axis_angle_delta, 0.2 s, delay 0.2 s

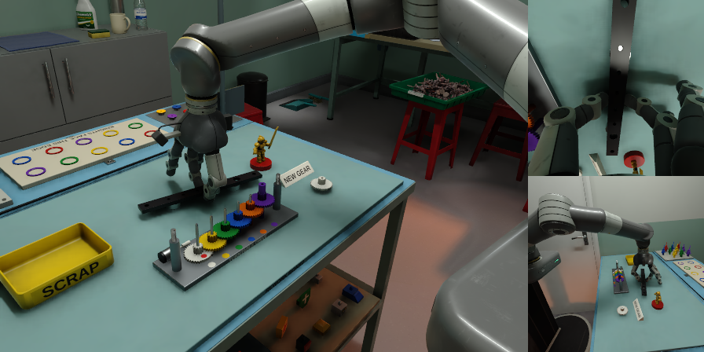R 704 90 40, 4 0 -100, 100 -6 4, 22, tips 0 -23 175, 30 102 173, 0 22 178, -30 95 177. Base. Camera 34 471 493, 68 -55 -49, -62 -79 3

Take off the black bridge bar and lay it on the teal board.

position: 0.0 0.0 1.8; rotation: 0.00 0.02 -1.00 1.2; gripper: 3.5; thumb: 0.0 -0.9 0.0; index: 0.0 0.8 -0.5; middle: 0.0 0.8 0.0; ring: 0.0 1.4 -0.8
base: 0.0 0.0 0.0
